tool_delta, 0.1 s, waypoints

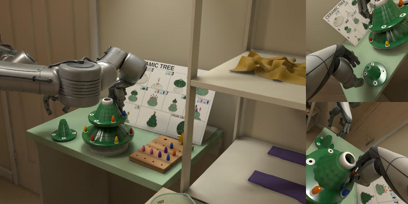R -122 503 1251, 5 98 20, -58 -13 80, 12, tips 16 36 134, 26 64 136, 7 64 135, -11 46 61. L -370 546 1294, 1 100 0, -82 1 -57, 44, tips 14 -21 134, 25 -81 135, 7 -81 135, -11 -44 71. Base. Camera 655, 1 36 93, 100 -2 0

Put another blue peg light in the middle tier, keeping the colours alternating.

R497502481500500500503t500500500i500503500m500503500r500498509 L500500500501502500500t500500500i500500500m500500500r500500499 B500500500
